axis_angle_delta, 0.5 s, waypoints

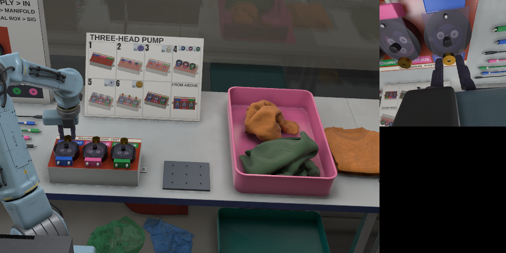R 484 3 123, 0 0 -100, -11 99 0, 23. Camera -809 -322 1177, 79 -3 -61, 1 -100 5

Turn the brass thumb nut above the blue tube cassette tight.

position: 0.0 -0.1 0.2; rotation: 0.82 -0.43 -0.37 0.2; gripper: 3.8
